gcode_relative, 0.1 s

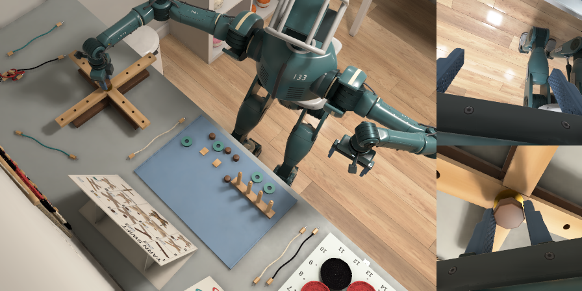R 423 -599 909, 0 0 -100, -90 -44 0, 36. L 248 343 1030, -1 0 -100, 0 -100 0, 110. Base. Camera 1019 303 2370, -38 -23 -89, -57 82 3

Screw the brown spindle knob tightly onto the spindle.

T1 G91 G1 X-0.2 Y-0.1 Z-0.8 A0.0 B0.0 C0.0 S25.9
